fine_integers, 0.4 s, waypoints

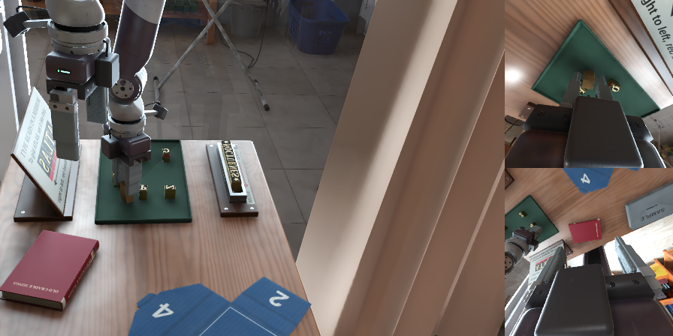R 350 -23 1088, 0 0 -100, 0 -100 0, 94. L 326 231 826, 0 -1 -100, -77 64 0, 31. Base. Camera 619 -662 1485, -5 84 -54, 99 13 12
34956,-2311,108784,31398,3,-34,9400,32574,23099,82563,13364,-28370,82,3131,0,0,0

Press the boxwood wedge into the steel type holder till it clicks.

34927,-2339,108789,31402,2,-19,9400,32614,23133,82342,13517,-28359,-20,31,5,1,0
